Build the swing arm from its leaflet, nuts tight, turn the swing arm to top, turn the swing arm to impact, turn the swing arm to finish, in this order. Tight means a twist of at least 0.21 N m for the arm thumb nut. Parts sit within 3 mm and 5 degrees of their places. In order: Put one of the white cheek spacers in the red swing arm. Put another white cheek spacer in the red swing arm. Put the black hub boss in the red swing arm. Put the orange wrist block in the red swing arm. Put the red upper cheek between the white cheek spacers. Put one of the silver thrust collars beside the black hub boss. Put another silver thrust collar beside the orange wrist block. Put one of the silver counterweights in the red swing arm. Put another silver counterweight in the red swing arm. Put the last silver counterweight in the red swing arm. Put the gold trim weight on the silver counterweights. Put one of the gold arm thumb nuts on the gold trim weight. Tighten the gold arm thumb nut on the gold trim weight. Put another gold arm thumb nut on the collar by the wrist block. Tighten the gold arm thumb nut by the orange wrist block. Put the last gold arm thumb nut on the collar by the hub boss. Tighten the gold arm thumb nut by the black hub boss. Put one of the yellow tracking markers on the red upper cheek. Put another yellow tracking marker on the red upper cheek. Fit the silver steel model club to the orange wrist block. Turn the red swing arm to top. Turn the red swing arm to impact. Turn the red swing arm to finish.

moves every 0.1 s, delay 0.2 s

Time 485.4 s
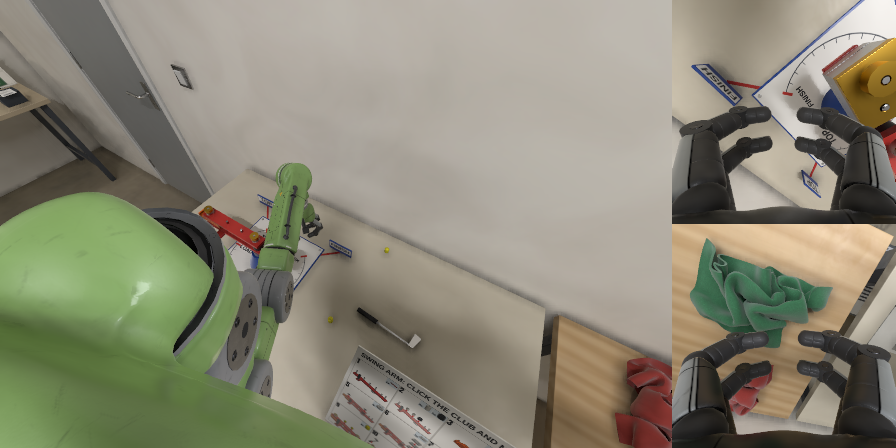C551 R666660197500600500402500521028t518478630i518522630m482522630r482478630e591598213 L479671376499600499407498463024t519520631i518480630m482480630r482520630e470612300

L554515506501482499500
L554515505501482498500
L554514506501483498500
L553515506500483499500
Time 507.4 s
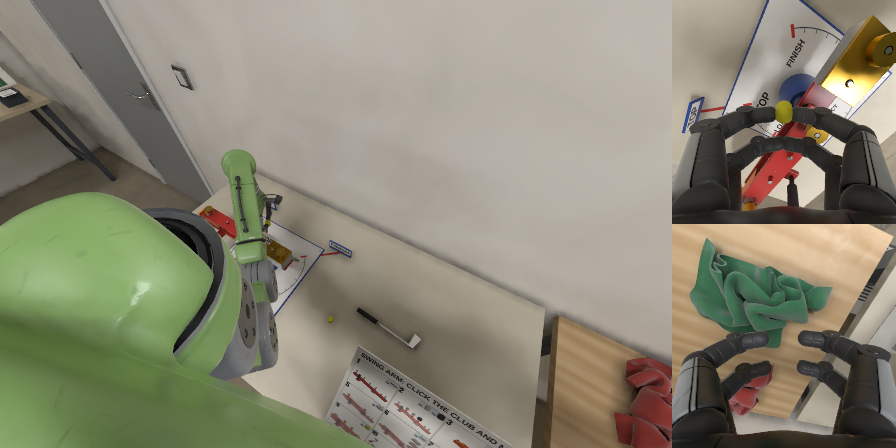C551 R666661197500600500402500521028t518478630i518522630m482522630r482478630e591598213 L436662381501600500496500400012t519513631i518485631m482494631r482505631e455626311

L461504496
L476508497
L490507498
hold
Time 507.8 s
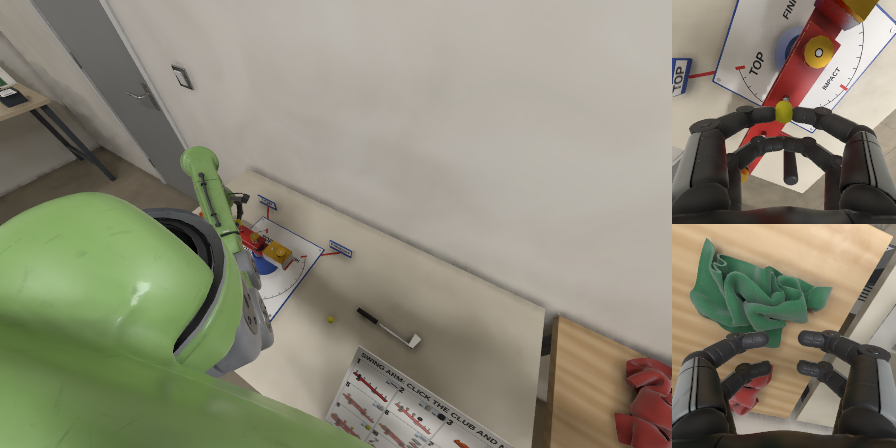C551 R666660197500600500402500521028t518478630i518522630m482522630r482478630e591598213 L415661379501600500496500400012t519513631i518485631m482494631r482505631e445624314

hold
hold
hold
hold
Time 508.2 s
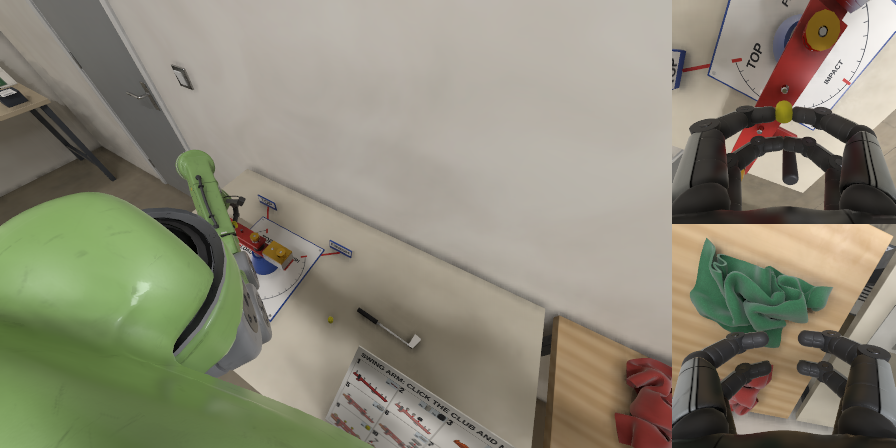C551 R666660197500600500402500521028t518478630i518522630m482522630r482478630e591598212 L412663379500600500496500400012t519513631i518485631m482494631r482505631e444624314

L500500500
Li501518490
hold
Le503484494
Le503484494
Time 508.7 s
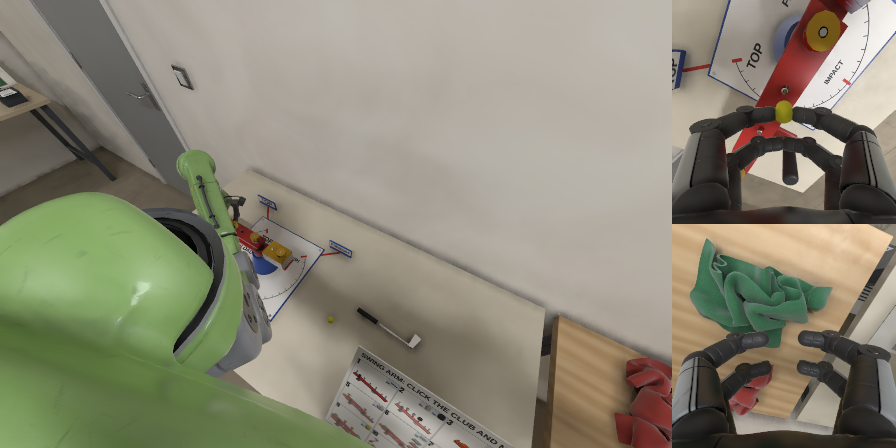C551 R666660197500600500402500521028t518478630i518522630m482522630r482478630e591598212 L412663379500600500496500400012t519514631i518486631m482494631r482505631e444625314

Le503484494
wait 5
L501500499
L503500498
L505500498
L505500498
L505501499
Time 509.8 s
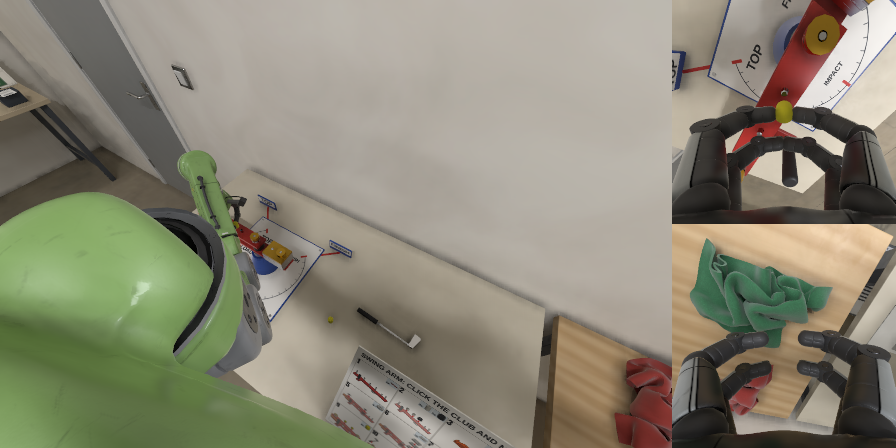C551 R666660197500600500402500521028t518478630i518522630m482522630r482478630e591598213 L413663379500600500496500400012t519514631i518486631m482494631r482505631e445625313

L504502498
L503503498
L502504499
L501505499
